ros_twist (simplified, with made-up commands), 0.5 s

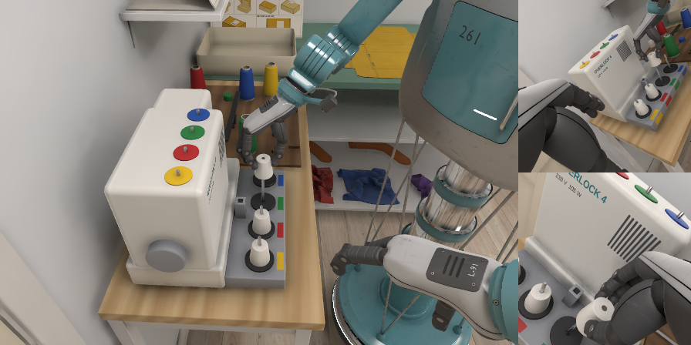R 478 -136 156, 5 16 -99, 95 -31 0, 25, tips 15 27 124, 21 66 125, 4 67 125. L 497 237 254, -4 -27 -96, -52 83 -21, 96, tips 15 12 123, 21 -106 124, 4 -106 125. Base. Camera 722 368 624, -31 -68 -66, -91 42 0

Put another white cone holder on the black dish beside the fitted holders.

right_twist: {linear: {x: 0.004, y: 0.010, z: -0.003}, angular: {x: 0.00, y: 0.00, z: 0.00}}
right_gripper: {position: 0.010}
right_thumb: {thumb_x: -0.002, thumb_y: 0.000, thumb_z: 0.002}
right_index: {index_x: 0.000, index_y: 0.000, index_z: 0.000}
right_middle: {middle_x: 0.000, middle_y: 0.000, middle_z: 0.000}
left_twist: {linear: {x: 0.000, y: 0.000, z: 0.000}, angular: {x: 0.00, y: 0.00, z: 0.00}}
left_gripper: {position: 0.096}
left_thumb: {thumb_x: 0.000, thumb_y: 0.000, thumb_z: 0.000}
left_index: {index_x: 0.000, index_y: 0.000, index_z: 0.000}
left_middle: {middle_x: 0.000, middle_y: 0.000, middle_z: 0.000}
cmd_vel: {linear: {x: 0.000, y: 0.000}, angular: {z: 0.000}}
